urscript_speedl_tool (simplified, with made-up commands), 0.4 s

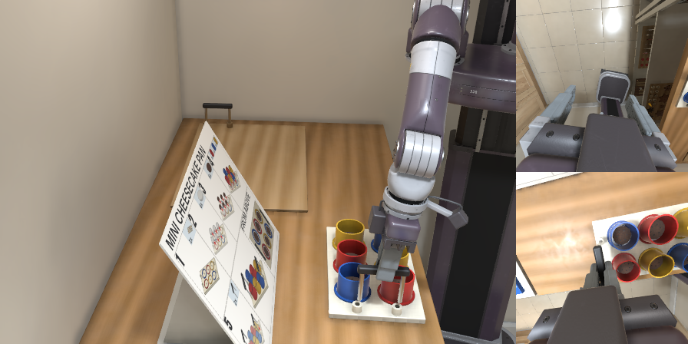R 220 627 817, -12 99 1, 8 0 100, 13. L 662 501 827, 0 100 0, -95 0 32, 94. Base. Camera 1594, 0 47 88, 100 0 0

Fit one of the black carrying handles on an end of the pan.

right: speedl(in_tool([0.000, 0.001, 0.009, 0.00, 0.00, 0.00]), a=5)
right: rq_move(232)
left: speedl(in_tool([0.000, 0.000, 0.000, 0.00, 0.00, 0.00]), a=5)
left: rq_move(0)
set_base([0.000, 0.000, 0.000])
